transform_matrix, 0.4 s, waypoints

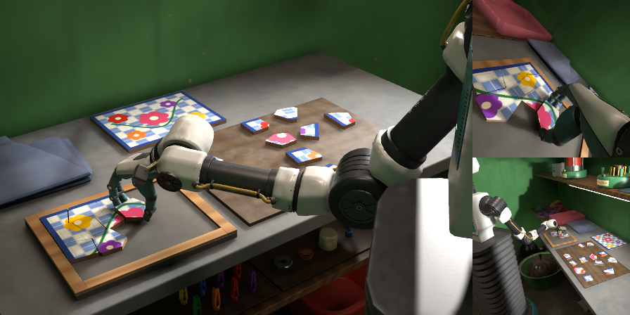R 605 -319 886, 15 -6 -99, 93 -33 16, 52, tips 15 12 124, 24 80 125, 6 78 125, -10 43 56, -22 42 51. Base. Camera 136 660 1599, 23 -84 -49, -97 -26 -1
matrix: 0.336 0.930 0.147 0.605 0.942 -0.331 -0.059 -0.319 -0.006 0.158 -0.987 0.886; gripper: 0.052; thumb: 0.015 0.012 0.124; index: 0.024 0.080 0.125; middle: 0.006 0.078 0.125; ring: -0.010 0.043 0.056; little: -0.022 0.042 0.051
base: 0.000 0.000 0.000

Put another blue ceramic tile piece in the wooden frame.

matrix: 0.336 0.930 0.147 0.607 0.942 -0.331 -0.059 -0.318 -0.006 0.158 -0.987 0.885; gripper: 0.037; thumb: 0.015 0.017 0.124; index: 0.024 0.077 0.125; middle: 0.006 0.077 0.125; ring: -0.010 0.043 0.055; little: -0.021 0.041 0.051
